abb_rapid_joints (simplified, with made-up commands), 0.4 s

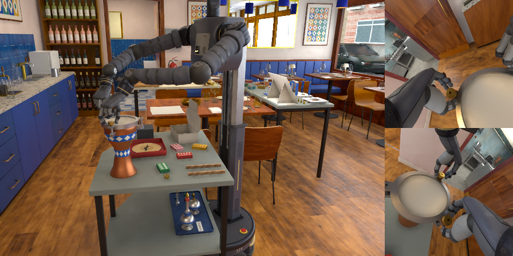R joints 70 32 -90 76 79 -40 -4, 627 -97 298, 0 -1 -100, 67 75 -1, 31, tips 15 24 124, 23 70 126, 6 70 126, -10 40 66, -21 39 58. L joints 61 21 -75 75 31 -66 61, 660 82 300, 0 -1 -100, -100 -4 0, 32, tips 15 -24 124, 24 -70 125, 7 -70 125, -10 -42 63, -22 -40 58. Torso joints 930. Base. Camera 1029 1344 666, -51 -81 -30, -85 53 0
T_ROB_R: MoveAbsJ [70.3,32.0,-89.7,75.6,78.5,-39.6,-4.3], v10, fine, tool0;
T_ROB_R: g_MoveTo 30.8;
T_ROB_R: Set_thumb [15.0,24.2,124.3];
T_ROB_R: Set_index [23.5,70.0,125.5];
T_ROB_R: Set_middle [6.1,70.0,125.5];
T_ROB_R: Set_ring [-9.7,40.2,65.6];
T_ROB_R: Set_little [-21.2,39.1,57.5];
T_ROB_L: MoveAbsJ [60.8,20.8,-74.6,75.2,30.9,-66.2,61.5], v10, fine, tool0;
T_ROB_L: g_MoveTo 31.6;
T_ROB_L: Set_thumb [15.3,-23.6,124.1];
T_ROB_L: Set_index [23.5,-70.1,125.3];
T_ROB_L: Set_middle [6.5,-70.4,125.3];
T_ROB_L: Set_ring [-9.7,-42.0,63.2];
T_ROB_L: Set_little [-21.8,-39.8,57.8];
Set_torso [929.8];
Set_base [0.0,0.0,0.0];

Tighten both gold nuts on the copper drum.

T_ROB_R: MoveAbsJ [67.9,25.3,-80.5,58.3,104.1,-56.0,-57.9], v200, fine, tool0;
T_ROB_R: g_MoveTo 22.8;
T_ROB_R: Set_thumb [15.0,29.2,124.3];
T_ROB_R: Set_index [23.5,65.0,125.5];
T_ROB_R: Set_middle [6.1,65.0,125.5];
T_ROB_R: Set_ring [-9.7,40.2,66.0];
T_ROB_R: Set_little [-21.7,39.3,58.8];
T_ROB_L: MoveAbsJ [59.7,11.1,-71.2,67.2,21.1,-85.1,85.9], v100, fine, tool0;
T_ROB_L: g_MoveTo 24.4;
T_ROB_L: Set_thumb [15.3,-27.6,124.2];
T_ROB_L: Set_index [23.5,-65.1,125.3];
T_ROB_L: Set_middle [6.5,-65.4,125.3];
T_ROB_L: Set_ring [-9.8,-40.0,65.7];
T_ROB_L: Set_little [-20.8,-38.7,59.3];
